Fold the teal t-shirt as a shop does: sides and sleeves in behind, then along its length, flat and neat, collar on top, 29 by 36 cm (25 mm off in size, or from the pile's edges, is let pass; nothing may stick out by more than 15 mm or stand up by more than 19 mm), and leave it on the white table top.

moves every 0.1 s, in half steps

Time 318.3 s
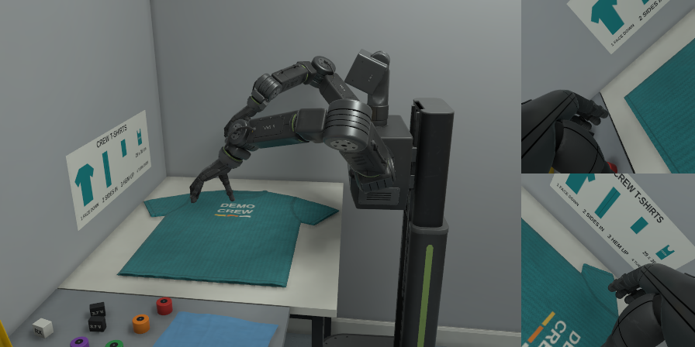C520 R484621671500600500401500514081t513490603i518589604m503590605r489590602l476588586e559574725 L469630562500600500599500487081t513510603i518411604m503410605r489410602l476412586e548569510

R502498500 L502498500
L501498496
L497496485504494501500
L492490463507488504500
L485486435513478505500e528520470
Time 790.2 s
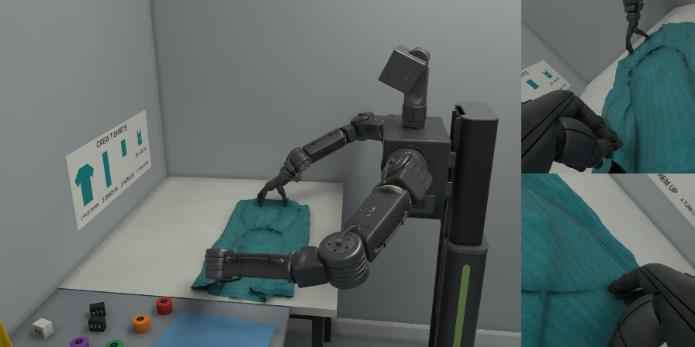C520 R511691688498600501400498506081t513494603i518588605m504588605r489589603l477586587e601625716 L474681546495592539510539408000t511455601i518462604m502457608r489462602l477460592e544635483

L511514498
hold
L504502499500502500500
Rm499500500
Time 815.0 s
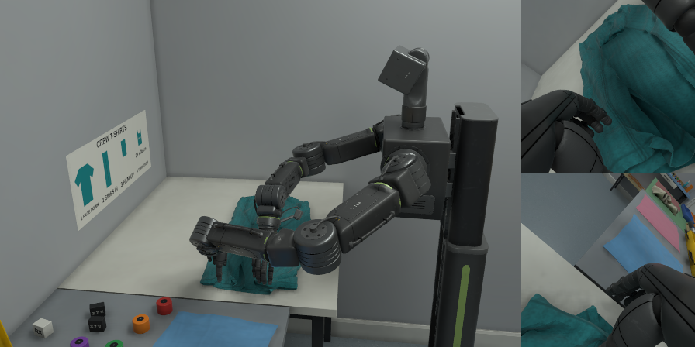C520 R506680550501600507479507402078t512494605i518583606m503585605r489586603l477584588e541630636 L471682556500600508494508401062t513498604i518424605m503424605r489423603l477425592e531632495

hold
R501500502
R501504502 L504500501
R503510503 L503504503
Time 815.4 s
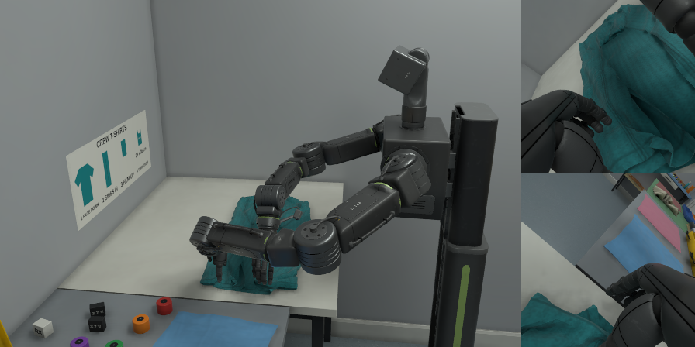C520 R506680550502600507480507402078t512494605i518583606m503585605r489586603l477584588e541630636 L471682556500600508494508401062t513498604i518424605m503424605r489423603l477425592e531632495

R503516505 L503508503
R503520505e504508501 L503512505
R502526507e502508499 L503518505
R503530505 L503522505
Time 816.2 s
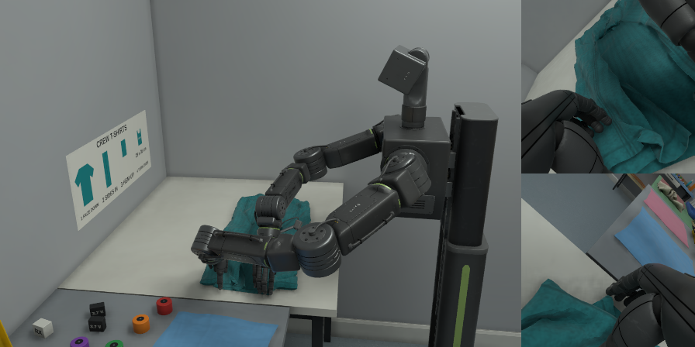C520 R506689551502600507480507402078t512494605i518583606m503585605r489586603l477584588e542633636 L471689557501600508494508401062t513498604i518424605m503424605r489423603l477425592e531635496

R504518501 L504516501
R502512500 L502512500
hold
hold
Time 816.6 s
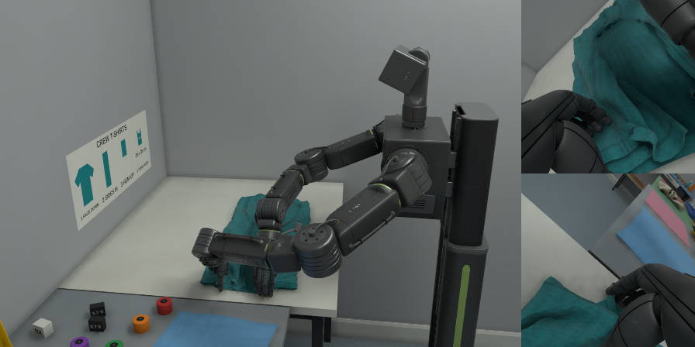C520 R506691551501600507480507402078t512494604i518583606m503585605r489586603l477584588e542635636 L472690557500600508494508401062t513499604i518424605m503424605r489423603l477425592e531636497

R501504502
Ri500503499m501501501
Ri500503498 Lt500499500
Ri500504498
Rt500505500i500499499m500494500r500496500l500495502 L501502502504500499500t500494500i500505500m500506500r500505500l500505500
R503504505504500499500t500511500i500493499m500488500r500490500l500490504 L503504505511500498500t500488500i500511500m500511500r500510500l500510500
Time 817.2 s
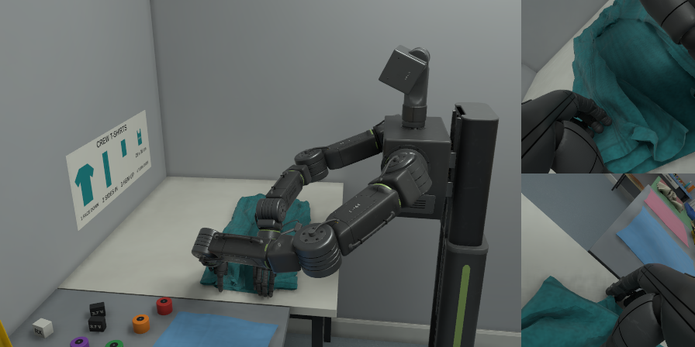C520 R506691550501600506480506402074t512496605i517582606m503584605r489583603l477580590e542635636 L471690557500600509494509401059t513498604i518426605m503426605r489426603l478428593e531636497

R504504507t500511500i500493499r500489500l500489503 L502504507515500499500t500487500i500512500m500512500r500511500l499510500
R503502511507500498500t500510500m500487501r500490499l499488501 L504504509513500499500t500487500i500511500m500511500r500511500
R503502511t500511500i500490500m500488501r500489500l499491500 L503506511511500498500t500487500i500505500m500505500r500505500l499499499
R501502513507500498500t500511500i500488500m500488500r500489500 L503506511t500494500i500503500m500501500r500506500l500503500
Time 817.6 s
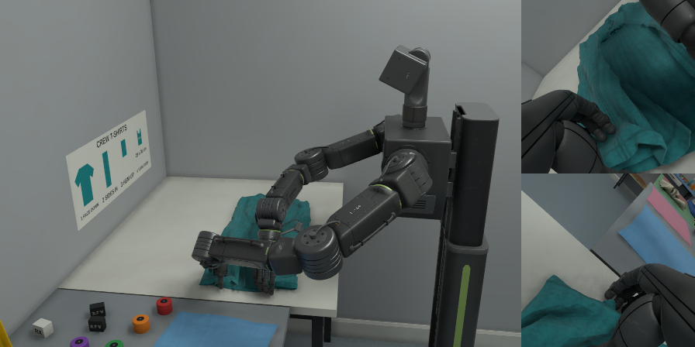C520 R506691551501600508480508402054t512507605i517576605m503571605r489571602l477566593e542635636 L471690558501599514494514401040t513490604i518438605m503438605r489437603l477436592e532637497

R503504511t500510500i500488500m500490500r500490500l500500499 L503506511506500499500t501481497i500510498m500504499r500506500l500505500
R503504511506500499500t500503500i500488500r500495500l500498499 L503508511506500499500t503470492i499517496m500509498r500506500l500507500
R503504511506500499500t500503500i500493500r500497500 L503506511506500499500t503466489i499518494m500511497r500505500l500505500
R503504511506500499500t500503500 L503502511506500499500t502480493i500513496m500510498r500507500l500506500
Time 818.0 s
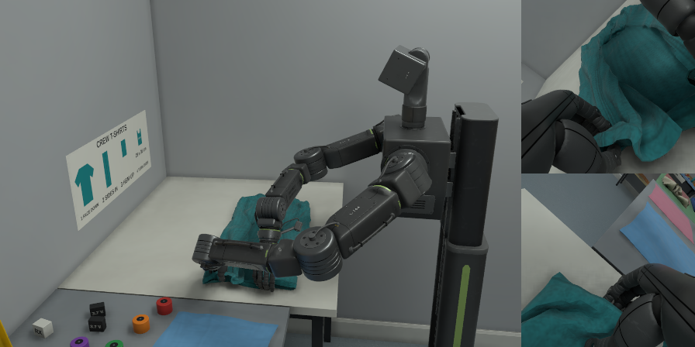C520 R506690553502599510480511403036t512515605i517566605m503561605r489562602l477563591e542634637 L472691560501599517494517402002t514464599i517451602m503447603r489444603l476442592e532638497

R505504512507500498500i500495500e503506497 Lt500497500i500506499m500506500r500508500l500507500
R505504514507500498500e504512499 L502500509504500499500t499503502i500504500m500502501l500507500
R505504514507500498500i500495500e504512499 L502500507504500501500t499505503i500503501m500502501r500506499l501506500
R503504513506500499500t501512497i500495499m500497499r500496500l500497500e502508499 Lt499506503l501504500
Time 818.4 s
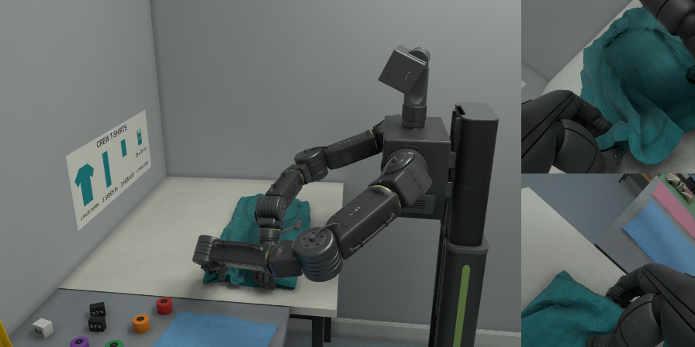C520 R507690554503599513480513403032t512518605i517563605m503561605r489561602l477562591e542635637 L472691561501598520494520402004t514468601i517452604m503450604r489452602l477450592e532639498

R503504511506500499500t502521494i500490498m500494498l500496500 Lt499505502i500501501m500501501r500504500l500503500
R503504511506500499500t502520494m500494498r500496500 Lm500501501r500503500l500503500
R504502509506500499500t501508498i500496500m500496500r500497500l500497500 Lt499504502r500503500
R504502509506500499500t500499501i500500501r500497500l500497500 Ll500502500
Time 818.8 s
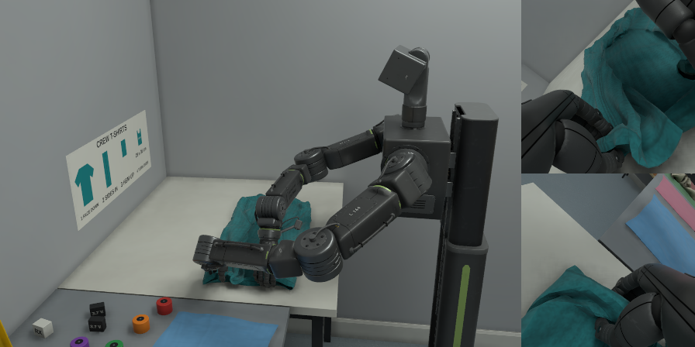C520 R507691556503599516480516403008t514535601i517555604m503555604r489557602l477558591e542635637 L472691561501598520494520402004t513470603i517453604m503452604r489456602l477454592e532639498

Rt499495503i500502501r500496500l500497500 L502502500t500504502
Rt499495503l500497500 Lr500501500l500502500
R503502505t499495502r500497500l500497500 Lm500501500r500502500
Rm500499501r500498500
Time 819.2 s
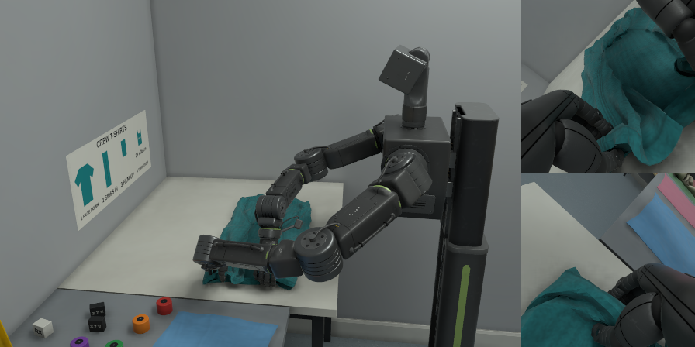C520 R507691556504598517480517404014t513529604i517556604m503555604r489553602l476554591e542635637 L472691561501598520494520402004t513469603i517453605m503452605r489457602l477456592e532639498

Rr500498500l500498500
Rt500498501i500501501
hold
Rr500499500 Li500500501
Rm500499500l501499500
Ri500500501r500498500l501498500 Ll500501500
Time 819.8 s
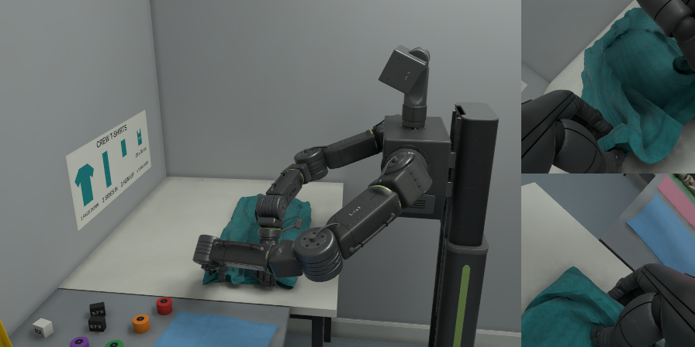C520 R507691556504598517480517404015t513527604i517556605m503554605r489551602l476553591e542635637 L472691561501598520494520402004t513470603i517453605m503452605r489458602l477456592e532639498

Lt499504501i500501500r500501500
Rm500499500 Lm500501501
Rt500501500
Rm500499500r500499500l500499500 Lm500501500
R501506502504500499500t501509497i500495499m500497499 L502504500502500499500t500495499i500505499m500503499l500501500
R501506502506500499500t502520492i500489497m500493498 L500504500504500499500t502484494i500511496m500506497r500501500
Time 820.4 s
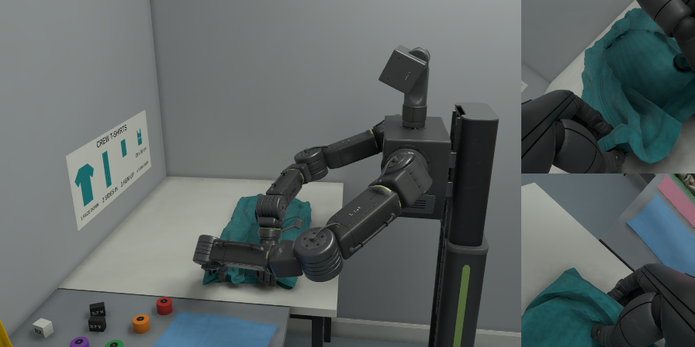C520 R507691556504598518480518404009t513531603i517554605m503551605r489549602l477550591e542635637 L472691561501598521494521402003t513469603i517455605m503454605r489459602l477457592e532639498

R501506502509500498500t504529485i500484494m500491496r500499500 L500506498509500498500t503473487i499516492m501509496
R501502502511500498500t503526486i500487495m500492497 L500506498511500498500t503472485i498518491m501509496l500501500
R503502503511500498500m501492497l500499500 L500506498513500499500m501509496r500501500
R503502503511500498500i499488495r500499500 L500506498511500498500r500501500l500501500
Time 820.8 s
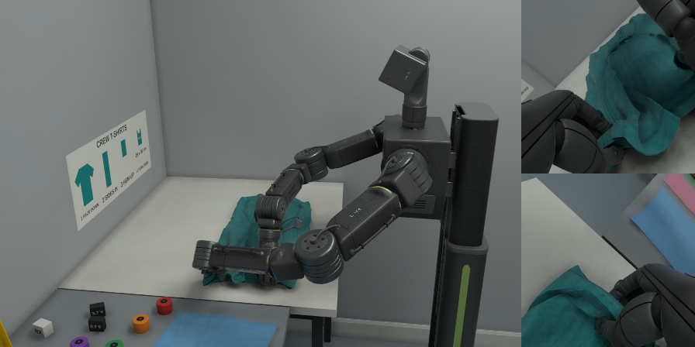C520 R507691556504597523480523405001t514536602i518550604m503550605r489549603l477550591e542634635 L471691561502596527494527404000t514467603i519454605m504455605r489460602l476458592e532640498

R503504503511500497500t503524486i499487495m501491496r500498500l500498500 L500506500508500500500t503473485i497519491l500501500
R501504502511500497500t503525486i499486495 L502506500m500510496r500501500
R501504502511500498500 Lr500501500l501501499
Rm500490496r500498499 Lt503473485
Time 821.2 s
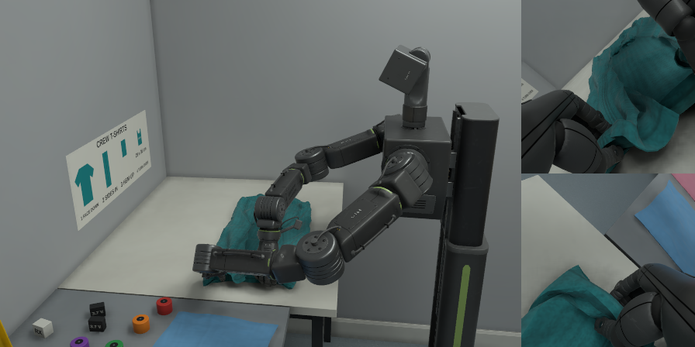C520 R507691556506596528481529406001t514536602i517550604m504550605r489548603l477548591e542632632 L471691561501595530494530405000t514467603i518454606m504456605r489461602l477460592e533641498

Rl500499500 Lt503472485i498520491
Lm500510495
hold
Lt503472485i499522490
Lm501510495
hold
Lt503471484
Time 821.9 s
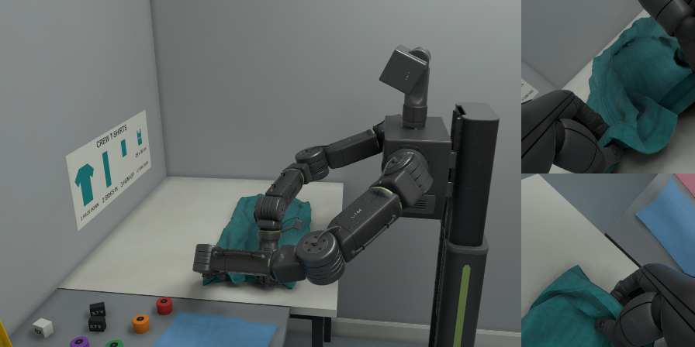C520 R507691556505596529481529406001t513536602i517550604m503549605r489547602l477548591e542632631 L471691561501595530494530405000t514467603i517454606m504456605r489461602l477460591e533641498

hold
hold
Lm500511495
hold
hold
Li499523489
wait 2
R501500502500500500500 L500502500t503470484
R501494502498500500500 L500494500
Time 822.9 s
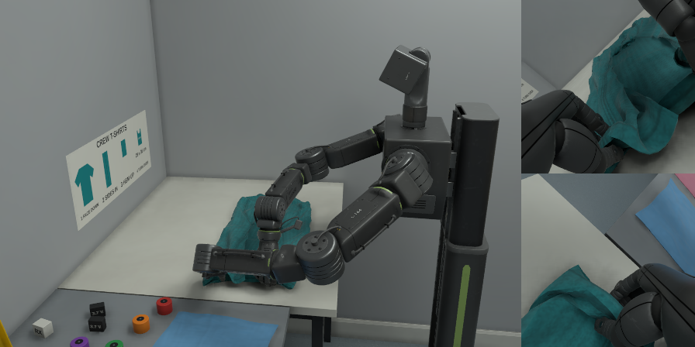C520 R507691556505596529481529406001t513536602i517550604m503550605r489547602l477548591e542632631 L471691561501595530494530405000t514467603i517454606m501458605r489461602l477460591e533641498

R501484502i500485494 L500486500
R500474500496500501500t503526485 L500474498i498523489m503510495
R501464496493500502500r500498500 L503464497500500500500
R504460493493500502500t503526485l500499500 L503456495t503470483i498524489
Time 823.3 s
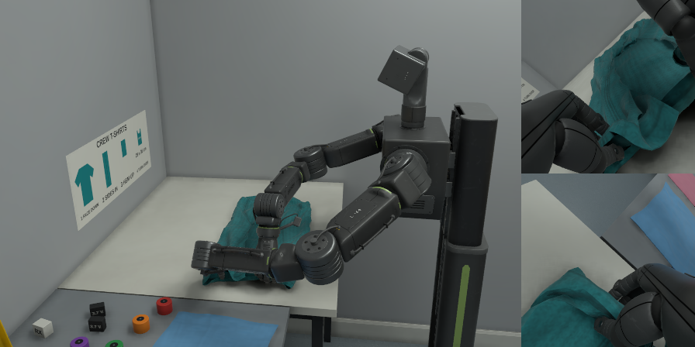C520 R507688556505596527481527406001t514536602i519550605m503550605r489547602l477548591e541631632 L471688561502596530494530405000t515466603i518454607m502459605r489461602l477460591e533640497

R502458490491500502500m501490496 L502456492502500500500
R500456490491500502500 L500456490
R499456487491500502500 L499456485504500499500t503469483m503509495
R499458485491500502500 L498456483504500499500i497524488e498480489
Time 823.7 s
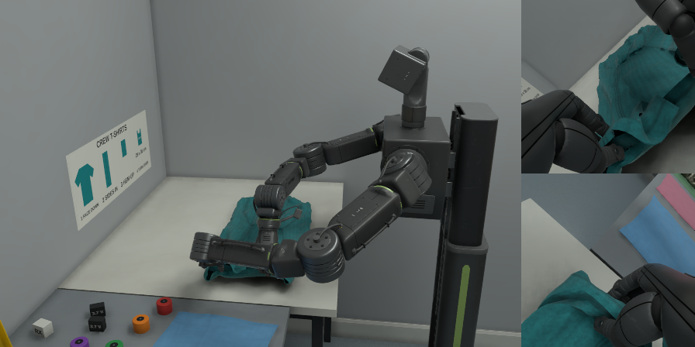C520 R507681554504597523481523405001t514536602i519550605m504549605r489546603l477547591e541629633 L471681559502595531494531405000t515466604i518454607m502460605r489461602l477460591e533638495

R498458481491500502500 L498456481504500499500
R498460481491500502500 L498460481504500499500
R498462481491500502500 L498462481
R500468484491500502500 L498468483504500499500
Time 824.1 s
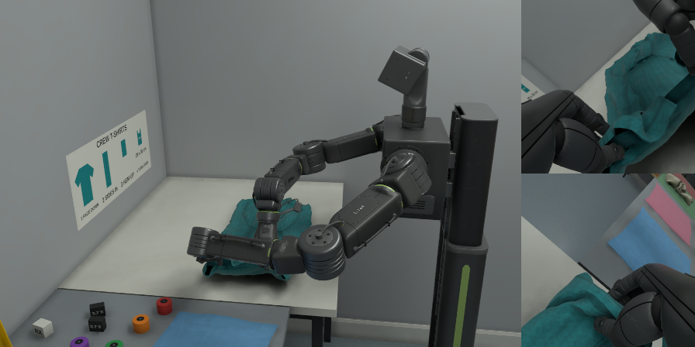C520 R506675551504598518480518404001t515536602i519550605m504549605r489546603l477547591e540627633 L470675556502594533494533406000t515466604i519454607m502460605r489461602l477460591e534635493

R499474485e498486489 L499476485
R501482488 L501482488
R501488494
hold
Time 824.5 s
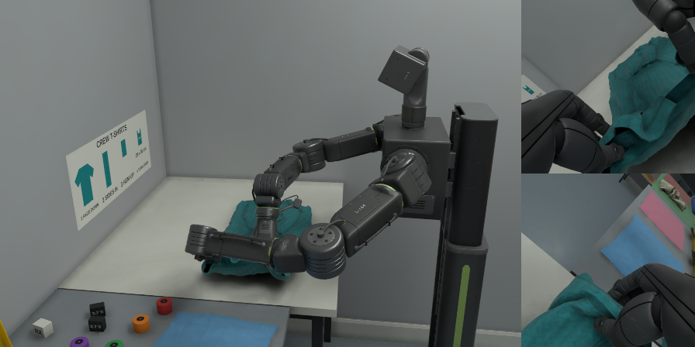C520 R506672549503599515480516403001t515536602i519551605m504550605r489546603l477547591e540625632 L470671554502594534494534406000t515466604i519454607m502460605r489461602l477460591e534633492

R502496500
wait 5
R503498503
hold
hold
hold
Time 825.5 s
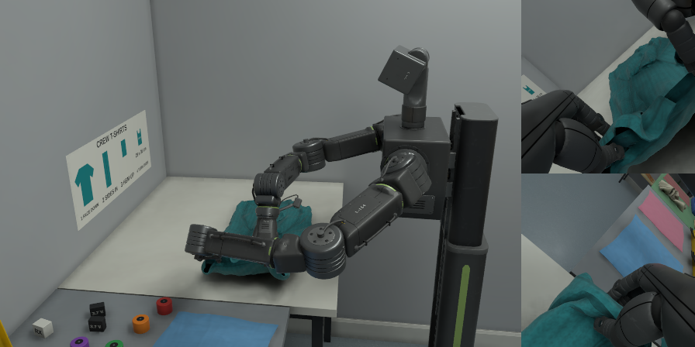C520 R506671549503599515480516403001t515536602i519551605m504550605r489546603l477547591e540625632 L470671554502594534494534406000t515466604i519454607m502460605r489461602l477460591e534633492

hold
R504498501
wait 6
R502492499498500501500 L500492498
R501486494 L501486494
R500478490496500501500 L501478488502500500500
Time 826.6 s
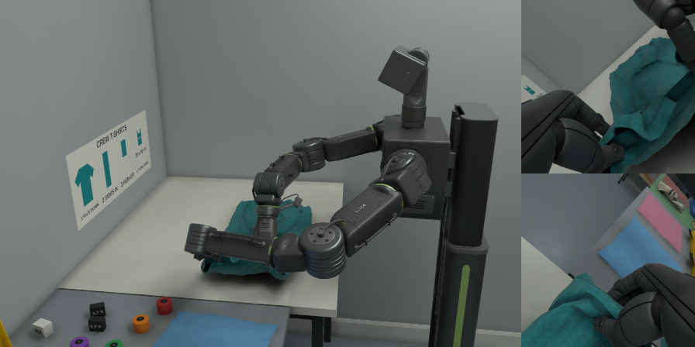C520 R506670548503599514480515403001t515536602i519551605m504550605r489546603l477547591e540625632 L470670553503594534495534406000t515466604i519454607m502460605r489461602l477460591e534633492

R499472485e499476487 L500472484502498500500
R498464481496500501500e496466481 L499464479
R499458477494500501500e498462483 L497456477502498500500
R497452477493502502500m500489495 L497452477502498500500
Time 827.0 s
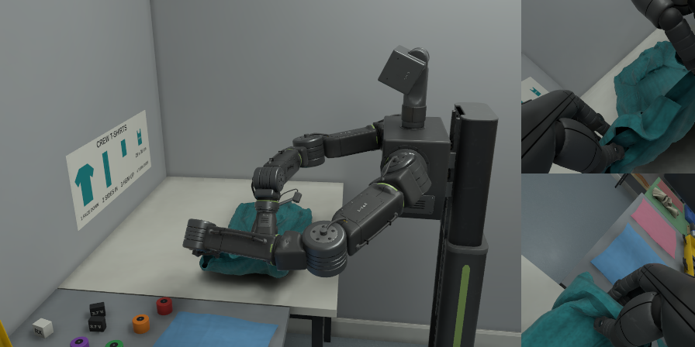C520 R505665545503599512480512403001t515536602i519551605m504550605r489546603l477547591e540620630 L469665550502594535495535407000t515466604i519454607m502460605r489461602l477460591e535631490

R497450477493502502500 L497450477502498500500
R499448479493500502500e500462484 L497448479502496500500
R499448479e502460482 L499448479
R498448481494500501500 L498448481502498500500
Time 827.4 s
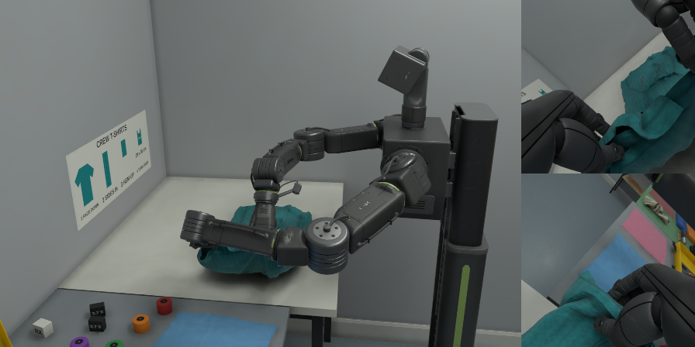C520 R504657541502600509480509402001t515536602i519551605m504549605r489546603l477547591e540614627 L469657546501593536497536407000t515466604i519454607m502460605r489461602l477460591e535628488

R498448483e503464480 L500446484502498500500e499480496
R500446484496500501500e505460481 L499446485e499476498
R499446485496500501500e505460481 L499446485500498500500
R501450488 L501450488500498500500
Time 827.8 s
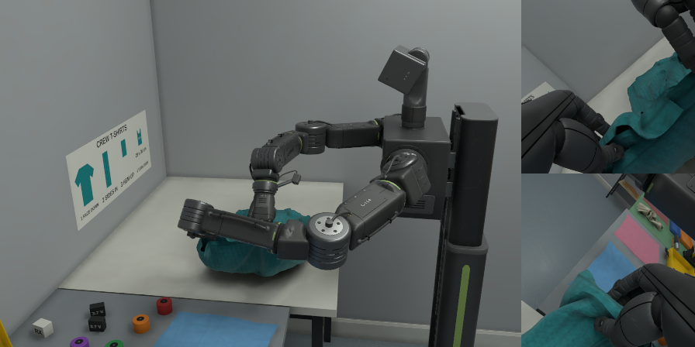C520 R504649538502600506480507402001t515536602i519551605m504549605r489546603l477547591e540608625 L468649543501593537498537407000t515466604i519454607m502460605r489461602l477460591e535625487

R500456490498500501500 L500454490500498500500e496480499
R502464492498500501500 L501464494500498500500e499478498
R503472497 L501472496e500480498
R502482499 L502482499
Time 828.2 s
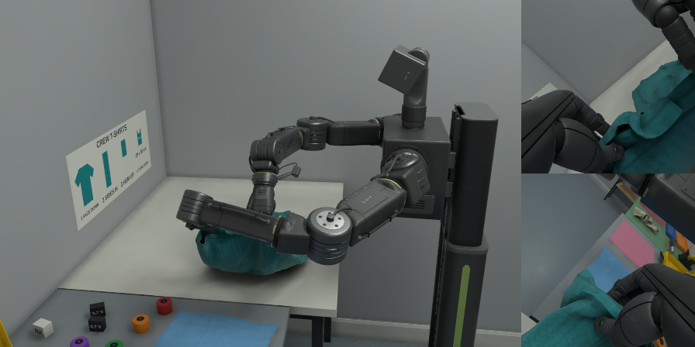C520 R504643537501600505480505402001t515536602i519551605m504549605r489546603l477547591e541605623 L468643542501593537499537407000t515466604i519454607m502460605r489461602l477460591e535622487

hold
hold
hold
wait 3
R506494510 L506494510
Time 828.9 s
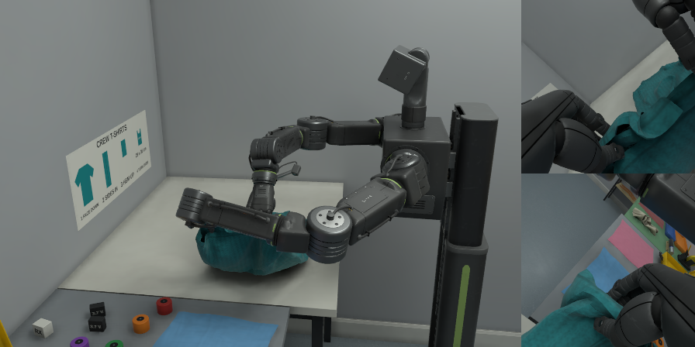C520 R504643536501600505480505402001t515536602i519551605m504549605r489546603l477547591e541604623 L468643542501593537499537407000t515466604i519454607m502460605r489461602l477460591e535621487

R507490520e497490520 L507492520498498501500
R510486533 L510486533496498501500
R512482544500502500500 L514482546494498501500
R515478557 L517478560494498501500
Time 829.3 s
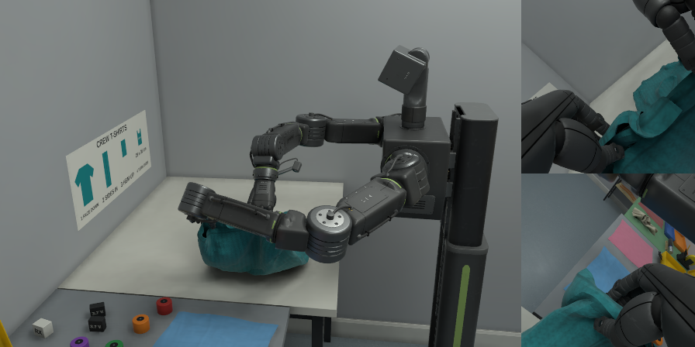C520 R504641539501600505480505402001t515536602i519551605m504549605r489546603l477547591e540602628 L468641545500593536499536407000t515466604i519454607m502460605r489461602l477460591e535620487

R517476566 L518476570492496500500
R520476573500502500500 L519474576492496500500
R521476577e502474579 L520474579492496500500
R521478577500502500500e508462578 L520478581492496500500
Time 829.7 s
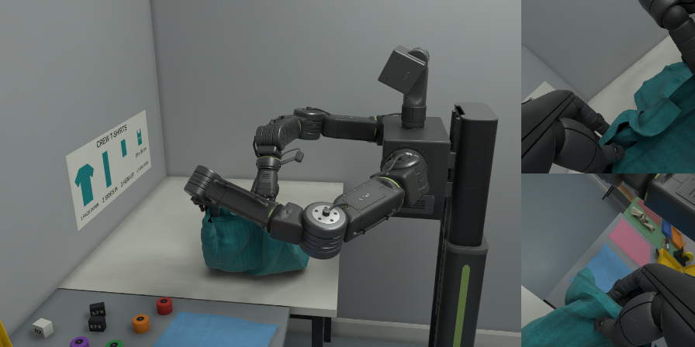C520 R507638551501600505478505402001t515536602i519551605m504549605r489546603l477547591e539600640 L471638557500595531501531405000t515466604i519454607m502460605r489461602l477460591e533619489

R521482577 L522480581492496500500
R520486579500502498500 L520486581492496500500e476488529
R520490579500502498500e511502575 L522488581491496502500
R520494581500502500500 L520494581492496500500
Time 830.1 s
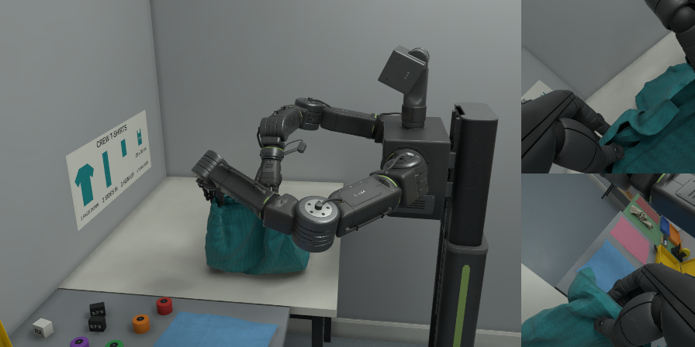C520 R509635563501600505477505403001t515536602i519551605m504549605r489546603l477547591e541596653 L473635570499597526503526404000t515466604i519454607m502460605r489461602l477460591e529617493

R520496579498502500500 L520496581492498500500
R520498579 L520498581492498500500
R520498581498502500500 L520498581494498501500
R520500581 L521498583494496501500
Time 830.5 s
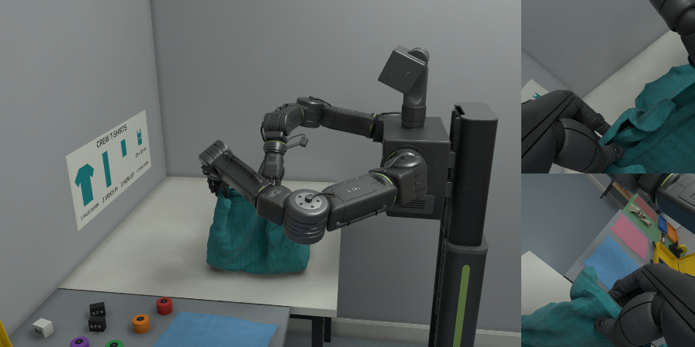C520 R511635576501600504476504403001t514536602i519551605m504549605r489546603l477547591e543598666 L475635583499598522505522402000t515466604i519454607m502460605r489461602l477460591e525616500

R522500581498502501500 L521498583494496501500
R522500581e534512574 L521498583492496500500
R522500581e538510573 L519500583492498500500
R519502583498500500500e541510569 L519500583492498500500e477482562
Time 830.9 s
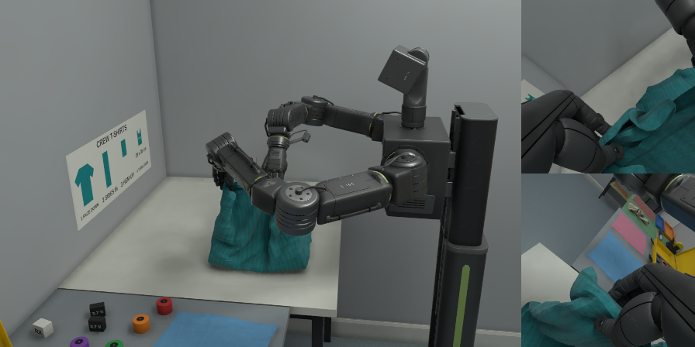C520 R514635589500600502475502403001t514536602i519551605m504549605r489546603l477547591e548600678 L478635596499598517507517402000t515466604i519454607m502460605r489461602l477460591e520615508

R520502581498500500500 L520502581494498501500
R517502574498500500500 L519502575494496501500
R517502566498500500500 L517502566
R514502553498500500500 L514502553496498501500
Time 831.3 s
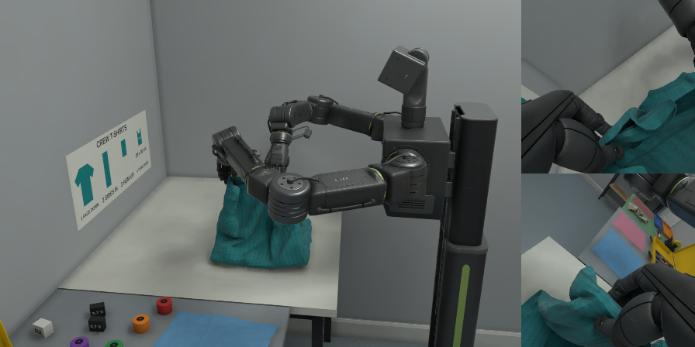C520 R516636601500600501475501403001t514536602i519551605m504549605r489546603l477547591e555602688 L480636608500599514508514401000t515466604i519454607m502460605r489461602l477460591e517612516

R511502540 L511500540
R507502524 L507500524498498501500
L505500512
hold
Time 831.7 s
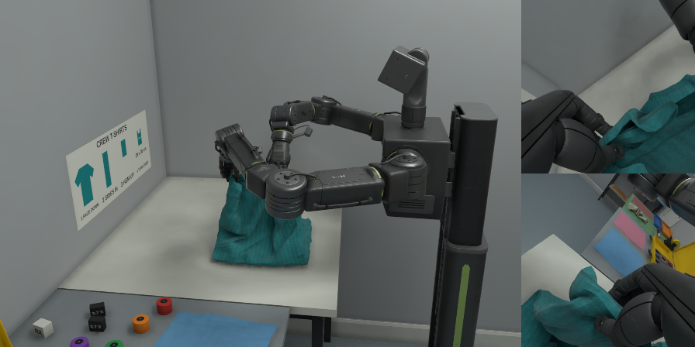C520 R517636606500600500475500403001t514536602i519551605m504549605r489546603l477547591e558603692 L481636613499599512509512401000t515466604i519454607m502460605r489461602l477460591e516612521

hold
hold
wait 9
L502498499
R502498499 L501498496 B500500499
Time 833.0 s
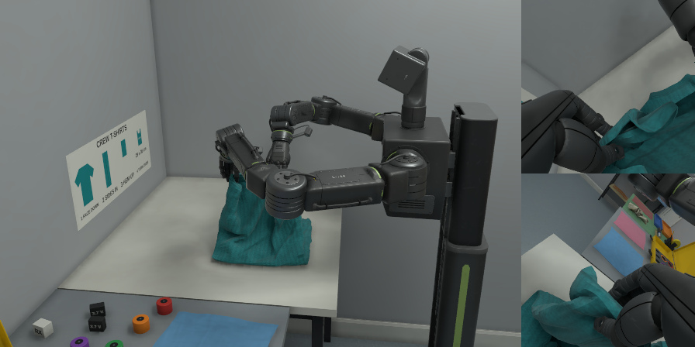C520 R517636606500600500475500403001t514536602i519551605m504549605r489546603l477547591e558603692 L481636613499599512509512401000t515466604i519454607m502460605r489461602l477460591e516612521

R501498494 L500498492 B500500497
R500498492500498502500 L501498488500498500500 B500500495
R499498487 L500498484500496500500 B500500493
R499500485500496500500 L499498479 B500500491
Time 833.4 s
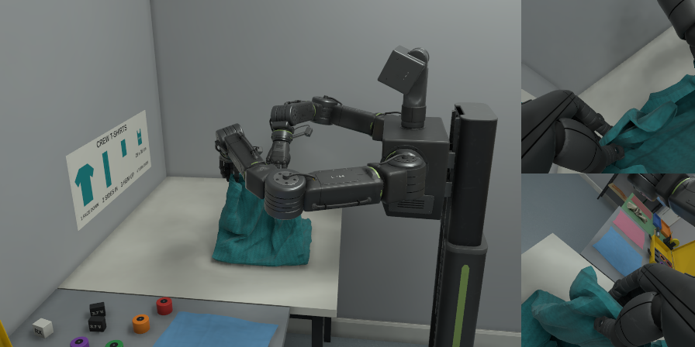C520 R517636607500600500474500403001t514536602i519551605m504549605r489546603l477547591e559603693 L481636613499599512509512401000t515466604i519454607m502460605r489461602l477460591e515612521

R500500482500494500500 L497498477500496500500 B500500490
R499500479500494500500 L496498472500494500500 B500500489
R498498475500494500500 L495498468500492500500 B500500487
R496498472500492500500 L494498464500492500500 B500500485
